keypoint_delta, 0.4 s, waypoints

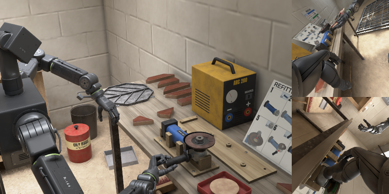R 54 812 1179, 89 0 45, -45 -4 89, 33, tips 13 17 105, 20 62 105, 5 63 105, -9 34 55, -18 33 50. L -218 792 1505, 0 100 0, -84 0 55, 62, tips 13 -2 104, 17 -76 105, 3 -77 105, -10 -77 102, -23 -76 91. Base. Camera 856, -2 41 91, 100 5 0

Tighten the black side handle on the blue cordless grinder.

R500499499489459525511544479t500500500i500500500m500500500r500501502l500500499 L500500501497500501504500496t500500500i500500500r500500500l500498499 B500500500
